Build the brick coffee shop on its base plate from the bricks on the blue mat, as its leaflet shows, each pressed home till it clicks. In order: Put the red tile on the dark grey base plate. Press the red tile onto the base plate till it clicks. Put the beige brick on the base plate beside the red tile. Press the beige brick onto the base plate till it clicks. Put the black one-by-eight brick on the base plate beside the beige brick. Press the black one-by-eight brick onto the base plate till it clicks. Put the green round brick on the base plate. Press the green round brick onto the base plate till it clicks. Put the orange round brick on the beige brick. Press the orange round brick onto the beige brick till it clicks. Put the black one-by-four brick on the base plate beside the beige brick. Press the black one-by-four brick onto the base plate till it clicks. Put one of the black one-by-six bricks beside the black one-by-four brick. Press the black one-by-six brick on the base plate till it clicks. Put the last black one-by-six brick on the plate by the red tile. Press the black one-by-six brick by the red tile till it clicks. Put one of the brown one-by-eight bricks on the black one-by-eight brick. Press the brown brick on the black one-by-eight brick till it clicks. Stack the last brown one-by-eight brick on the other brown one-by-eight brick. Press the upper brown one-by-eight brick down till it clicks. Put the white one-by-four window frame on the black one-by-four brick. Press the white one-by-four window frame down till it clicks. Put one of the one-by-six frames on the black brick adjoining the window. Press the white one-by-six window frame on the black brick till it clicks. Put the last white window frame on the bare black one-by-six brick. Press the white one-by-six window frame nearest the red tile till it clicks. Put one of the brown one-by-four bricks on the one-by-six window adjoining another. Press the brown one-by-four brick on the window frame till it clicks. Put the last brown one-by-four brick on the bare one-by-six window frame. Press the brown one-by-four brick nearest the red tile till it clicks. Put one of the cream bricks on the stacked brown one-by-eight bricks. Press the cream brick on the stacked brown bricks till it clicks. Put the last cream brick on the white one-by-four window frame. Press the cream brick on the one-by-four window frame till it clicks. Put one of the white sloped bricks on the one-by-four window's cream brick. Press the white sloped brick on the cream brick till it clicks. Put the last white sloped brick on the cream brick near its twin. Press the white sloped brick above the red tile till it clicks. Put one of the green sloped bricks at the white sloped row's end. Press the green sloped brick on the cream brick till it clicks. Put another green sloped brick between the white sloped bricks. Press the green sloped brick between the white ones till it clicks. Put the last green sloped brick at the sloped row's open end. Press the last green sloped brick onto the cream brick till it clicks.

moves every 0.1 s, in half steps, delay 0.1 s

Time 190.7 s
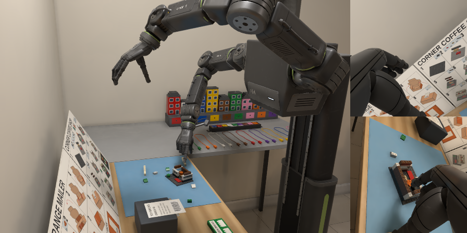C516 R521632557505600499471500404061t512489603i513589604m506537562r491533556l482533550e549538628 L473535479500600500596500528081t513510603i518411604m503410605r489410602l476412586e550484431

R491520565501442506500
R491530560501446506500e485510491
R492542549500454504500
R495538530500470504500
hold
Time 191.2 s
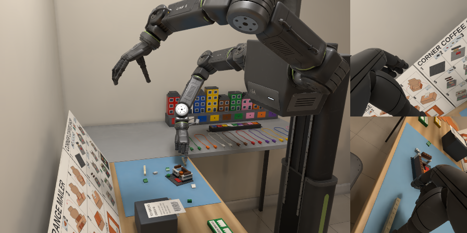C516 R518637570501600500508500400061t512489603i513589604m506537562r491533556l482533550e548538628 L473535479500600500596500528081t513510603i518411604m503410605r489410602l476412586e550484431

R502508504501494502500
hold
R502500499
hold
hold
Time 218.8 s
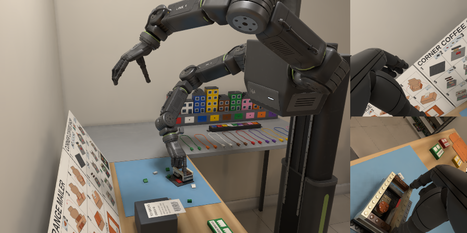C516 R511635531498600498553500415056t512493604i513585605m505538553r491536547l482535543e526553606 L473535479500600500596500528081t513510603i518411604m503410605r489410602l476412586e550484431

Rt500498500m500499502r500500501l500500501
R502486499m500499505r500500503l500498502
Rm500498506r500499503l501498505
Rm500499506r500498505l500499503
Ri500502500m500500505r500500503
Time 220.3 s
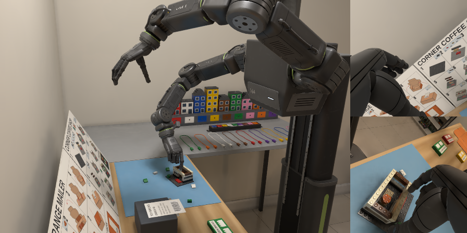C516 R508631536501600508553506415040t513503605i513574605m505536562r492534555l482533550e525550606 L473535479500600500596500528081t513510603i518411604m503410605r489410602l476412586e550484431

R487498516512500497500t500509500i500493501m500500499r500500499l500500499e490496491
R491498515510500498500t500516500i500485500m500500497r500500497l500500498
R496502510t500501500i500503499m500500501r500499500l500500501
R498502505i500508499r500500501l500500501
R501510502502500499500
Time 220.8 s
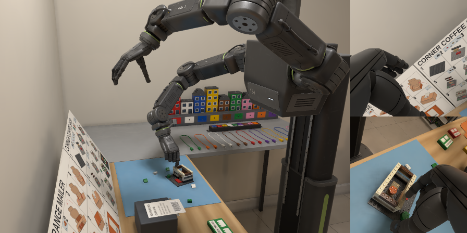C516 R505631540504599516553511416026t513512605i513564606m505536560r492534554l482533549e523549605 L473535479500600500596500528081t513510603i518411604m503410605r489410602l476412586e550484431

R503518501
R503526501
R501528502t500499500
R502530504
Ri499502501
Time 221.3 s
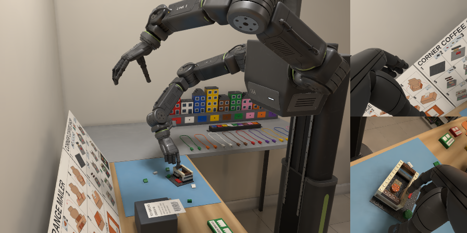C516 R505633540504599515553511416038t513504604i514573605m505536563r492534555l482533550e523550604 L474535479500600500596500528081t513510603i518411604m503410605r489410602l476412586e550484431

R502516504i498502501
R502504504i498503502
R501494502i498504501
R502484499i498504501
R503482497
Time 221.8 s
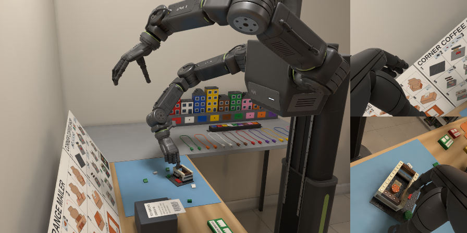C516 R505633540505599515553510416039t513504605i513574606m505536563r492534555l482533550e523550604 L473536479500600500596500528081t513510603i518411604m503410605r489410602l476412586e549485431

hold
R504492498i501499500
Ri501498499
hold
hold
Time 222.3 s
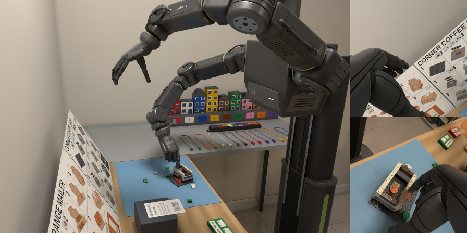C516 R505631540504599516553512416040t513504604i512575606m505536563r492534555l482533550e523549605 L474535479500600500596500528081t513510603i518411604m503410605r489410602l476412586e550484431

hold
R511496489498486501500i501498500
R520494481496470500500t500506500i501492500
R530492468493452499500t499511500i500487500
R536494461492442497500t500511500i500494500e472508455
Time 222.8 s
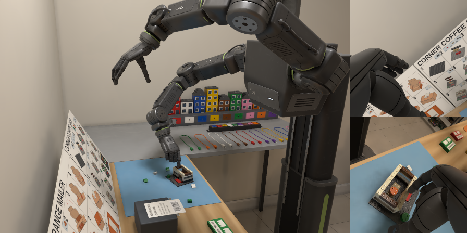C516 R506631539503599516558511419037t513505605i513572605m505536563r492534555l482533550e523550604 L473535479500600500596500528081t513510603i518411604m503410605r489410602l476412586e550484431

R540496457492436497500t500509500i500495500
R542496456491434495500t500502500i500497500
R542498456491432495500t500502500
R541498454491432495500t500502500i500497500m500500499e471510436
R541500454490432498500t501509499i501491499m500500498r500500498l500500499e463496429
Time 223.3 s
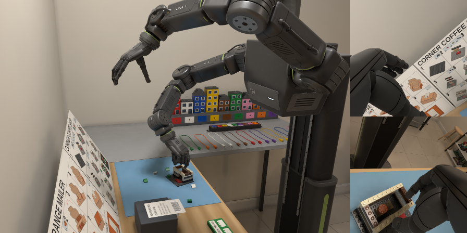C516 R513630530500600510588505453021t513516605i513562605m505536563r492534555l482533550e518552595 L473535479500600500596500528081t513510603i518411604m503410605r489410602l476412586e550484431

R541502454490434498500t500502500i500498500m500501500r500499500l501500500e460484421
R542504456490434498500t500499500i500502500r500500501e460478415
R540506457491436495500m500500501r500500501l500500501e464476409
R535508464494442496500e471482412
R529512470494454496500e483492429
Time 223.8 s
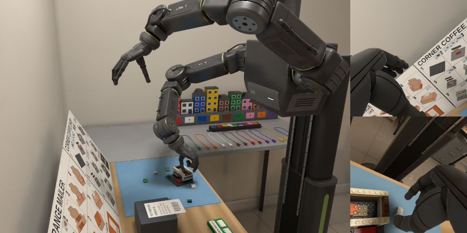C516 R522631521499600502600501500018t513518604i513561605m506537562r492534556l482533550e510549579 L473535479500600500596500528081t513510603i518411604m503410605r489410602l476412586e550484431

R518508481497472499500
R511504491497486499500
hold
hold
hold
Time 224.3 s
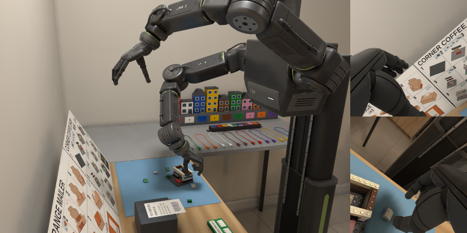C516 R525633517500600500598500522019t513517605i513561605m506536563r492534555l482533550e507548570 L473535479500600500596500528081t513510603i518411604m503410605r489410602l476412586e550484431

hold
R503534501t500506500i500496500
R503564501
R503570503
R503552501t500505500i500496500
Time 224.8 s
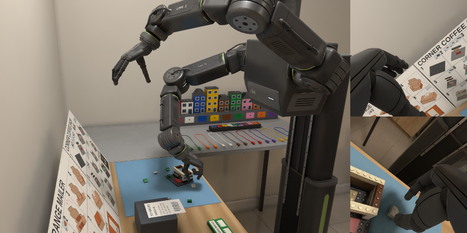C516 R525639517501600500598499521013t513522605i513558605m506536562r492534555l482533550e508551569 L473535479500600500596500528081t513510603i518411604m503410605r489410602l476412586e550484431

R503528501
Rt500504500i500496500
Rt500504500i500496500
Rt500504500i500496500
Ri500496500
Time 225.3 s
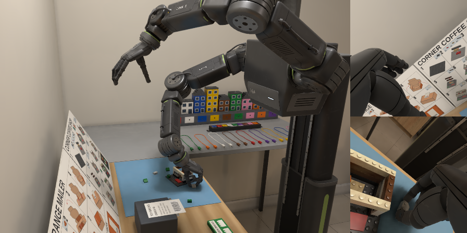C516 R526644517500600500598500521006t513527605i513554605m506536562r492534555l482533550e510555567 L473535479500600500596500528081t513510603i518411604m503410605r489410602l476412586e550484431

R502500499t500503499i500497499l501500499
Rt500508497i501493498m500500498r500500498l501500498
Rt500509497i501492497m500500497
Rt500510497i501491497r500500497l501500498
Rm500500497l500500498
Rm500500497r500500498
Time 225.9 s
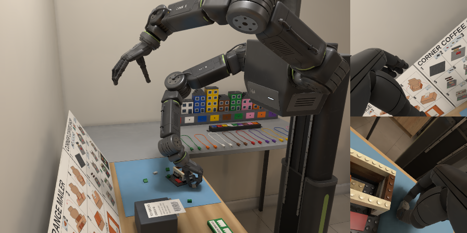C516 R525644517500600500598500521004t512528604i513552605m506536560r492534553l483533548e510556567 L473535479500600500596500528081t513510603i518411604m503410605r489410602l476412586e550484431

Rr500500498l500500498
R501484502501504502500m500500497r500500498
R496458506501510502500
R490438513500526500500t501509498m500500497r500500498l500501498e489456546
R482432523500542500500
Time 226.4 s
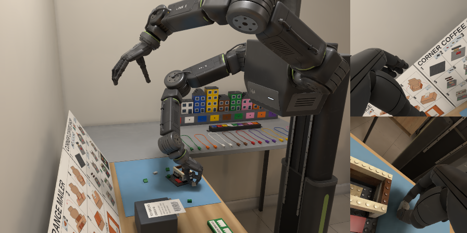C516 R525641517500600500598500518004t512529604i513552605m506537556r492533550l482533546e510554568 L473535479500600500596500528081t513510603i518411604m503410605r489410602l476412586e550484431

R474440531500558500500
R469454535500568500500i501492498m500501498r500501498l500501498
R468468537500572500500
R468478537499574498500
R468486537500574500500e530486576
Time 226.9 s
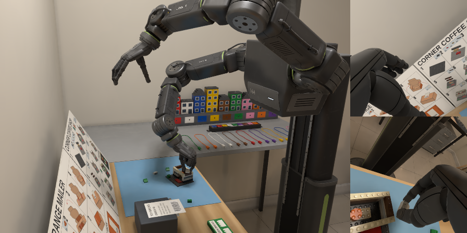C516 R518630525499600500595500469004t512529605i513553605m506538553r492534548l482535543e512546589 L473535479500600500596500528081t513510603i518411604m503410605r489410602l476412586e550484431

R467492536500574500500t502509497r499501499e532486571
R467496536500572500500e531484563
R465500536500572500500
R471508534500566500500
R477518527500554500500
